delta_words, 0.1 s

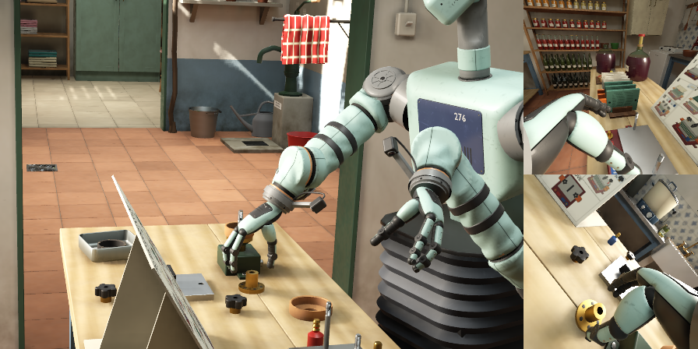R 7 521 1522, 0 100 -1, -92 0 -39, 60, tips 13 3 105, 18 76 106, 3 75 105. L 212 380 1202, -64 70 -31, -44 0 90, 81, tips 13 10 103, 18 -89 104, 3 -90 105. Base. Camera 571, 1 23 97, 100 -5 0

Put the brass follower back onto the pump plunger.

R down 13 tipaway 0 close 8t500504500i500496500m500495500 L right 0 tipaway 0t500500500i500500500m500500500 B500500500
